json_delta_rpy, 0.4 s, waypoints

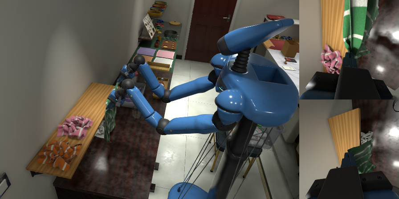R 728 -215 430, 61 0 -79, -79 -5 -61, 2. L 729 26 370, 54 -1 -84, -84 0 -54, 3. Base. Camera 350 1118 1247, 9 -82 -57, -98 -17 7

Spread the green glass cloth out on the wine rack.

{"right": {"position": {"x": -3.7, "y": 2.5, "z": -11.9}, "rotation": {"roll": -0.1, "pitch": 0.9, "yaw": 0.1}, "grip": 0.05}, "left": {"position": {"x": -3.1, "y": 0.9, "z": -26.6}, "rotation": {"roll": 0.2, "pitch": 2.5, "yaw": 0.0}, "grip": 0.00}, "base": {"forward": 0.1, "left": 0.0, "turn_left": 0.0}}
